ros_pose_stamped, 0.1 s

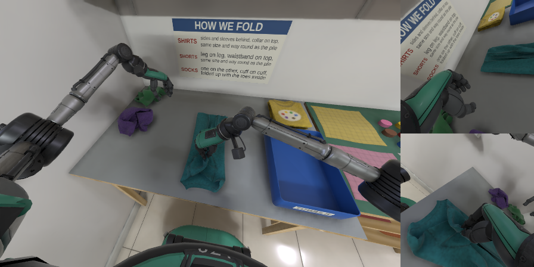R 402 41 70, 2 1 -100, -5 100 0, 0, tips 14 39 125, 21 49 125, 2 48 126, -13 47 122, -28 49 110. L 635 266 166, 0 0 -100, -71 71 0, 36, tips 15 -21 124, 21 -72 125, 4 -73 125, -12 -73 121, -27 -75 109. Base. Head 9 43. Camera 131 12 522, 64 11 -76, 15 -99 -2
right_pose: {position: {x: 0.4022, y: 0.0411, z: 0.0703}, orientation: {x: -0.024, y: 1.000, z: 0.002, w: 0.008}}
right_gripper: {position: 0.0000}
right_thumb: {thumb_x: 0.0140, thumb_y: 0.0394, thumb_z: 0.1249}
right_index: {index_x: 0.0213, index_y: 0.0495, index_z: 0.1254}
right_middle: {middle_x: 0.0019, middle_y: 0.0482, middle_z: 0.1257}
right_ring: {ring_x: -0.0126, ring_y: 0.0472, ring_z: 0.1217}
right_little: {little_x: -0.0279, little_y: 0.0486, little_z: 0.1097}
left_pose: {position: {x: 0.6349, y: 0.2657, z: 0.1661}, orientation: {x: 0.382, y: -0.924, z: 0.001, w: 0.003}}
left_gripper: {position: 0.0361}
left_thumb: {thumb_x: 0.0154, thumb_y: -0.0214, thumb_z: 0.1244}
left_index: {index_x: 0.0210, index_y: -0.0724, index_z: 0.1253}
left_middle: {middle_x: 0.0037, middle_y: -0.0726, middle_z: 0.1252}
left_ring: {ring_x: -0.0121, ring_y: -0.0725, ring_z: 0.1214}
left_little: {little_x: -0.0273, little_y: -0.0751, little_z: 0.1090}
base: {forward: 0.0000, left: 0.0000, turn_left: 0.000}
head: {pan: 0.151, tilt: 0.751}

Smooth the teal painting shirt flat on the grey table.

right_pose: {position: {x: 0.4010, y: 0.0308, z: 0.0570}, orientation: {x: -0.041, y: 0.999, z: 0.002, w: 0.008}}
right_thumb: {thumb_x: 0.0193, thumb_y: 0.0743, thumb_z: 0.1075}
right_index: {index_x: 0.0188, index_y: 0.0300, index_z: 0.1161}
right_middle: {middle_x: 0.0048, middle_y: 0.0385, middle_z: 0.1202}
right_little: {little_x: -0.0278, little_y: 0.0485, little_z: 0.1097}
left_pose: {position: {x: 0.6348, y: 0.2657, z: 0.1661}, orientation: {x: 0.382, y: -0.924, z: 0.000, w: 0.003}}
left_gripper: {position: 0.0365}
left_thumb: {thumb_x: 0.0154, thumb_y: -0.0215, thumb_z: 0.1244}
left_index: {index_x: 0.0209, index_y: -0.0727, index_z: 0.1251}
left_middle: {middle_x: 0.0037, middle_y: -0.0727, middle_z: 0.1252}
left_ring: {ring_x: -0.0130, ring_y: -0.0723, ring_z: 0.1217}
base: {forward: -0.0001, left: 0.0000, turn_left: 0.000}
head: {pan: 0.149, tilt: 0.750}
